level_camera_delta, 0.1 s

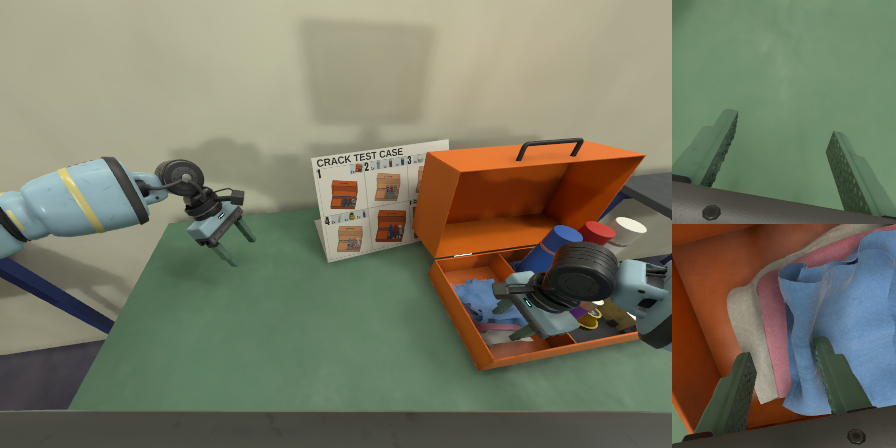R 382 504 205, -1 100 2, -17 -2 99, 46. L -234 434 358, 35 93 -10, -26 -1 -97, 70. Base. Head 0 44. Camera 549, 0 70 72, 100 0 0

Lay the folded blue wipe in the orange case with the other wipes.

R500479501500500500503 L500500500 B500500500 E500500
